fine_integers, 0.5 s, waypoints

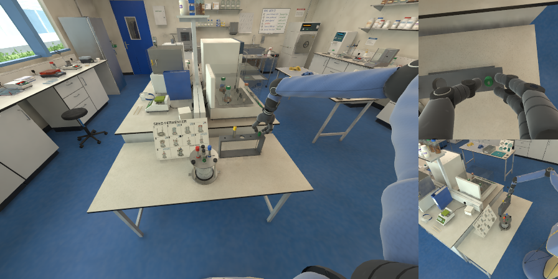R 912 -484 1025, 22 -4 -98, -19 -98 0, 25, tips 0 -25 177, 15 23 178, -15 23 178. Base. Camera 142 -18 1640, 76 -9 -65, -12 -99 0
91168,-48370,102510,30862,-2953,3459,2477,0,-2454,17688,1517,2282,17805,-1517,2264,17776,0,0,0

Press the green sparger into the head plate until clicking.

91379,-48405,101657,30858,-2945,3552,2470,0,-2452,17694,1517,2221,17782,-1517,2220,17849,3,0,1
